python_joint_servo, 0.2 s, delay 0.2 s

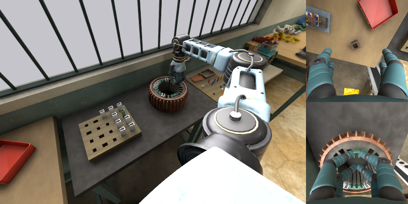R joints 74 86 -77 72 -90 88 1, 402 -607 127, -3 0 -100, -97 26 3, 9, tips 19 -13 130, 19 12 130, -19 5 131, -19 -6 130. L joints 120 52 -108 86 -72 97 -57, 511 294 287, 0 0 -100, 0 -100 0, 112, tips 19 66 131, 19 -66 131, -19 -66 131, -19 66 131. Torso joints 646. Base. Head -49 46. Camera 106 -61 587, 45 -52 -72, -75 -66 0
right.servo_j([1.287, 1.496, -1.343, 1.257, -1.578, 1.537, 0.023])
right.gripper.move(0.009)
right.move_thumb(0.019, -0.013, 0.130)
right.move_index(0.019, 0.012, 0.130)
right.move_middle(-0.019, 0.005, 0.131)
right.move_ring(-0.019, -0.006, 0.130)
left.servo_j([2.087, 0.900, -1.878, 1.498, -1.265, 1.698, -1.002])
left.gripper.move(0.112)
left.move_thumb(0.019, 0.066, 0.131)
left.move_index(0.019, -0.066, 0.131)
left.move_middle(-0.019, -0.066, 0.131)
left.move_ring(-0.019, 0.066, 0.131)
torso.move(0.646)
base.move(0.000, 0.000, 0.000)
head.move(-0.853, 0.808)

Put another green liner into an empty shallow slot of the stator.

right.servo_j([1.283, 1.497, -1.345, 1.259, -1.574, 1.531, 0.024])
right.gripper.move(0.010)
right.move_thumb(0.018, -0.014, 0.130)
right.move_index(0.019, 0.013, 0.130)
right.move_middle(-0.019, 0.007, 0.131)
right.move_ring(-0.019, -0.006, 0.131)
head.move(-0.851, 0.807)
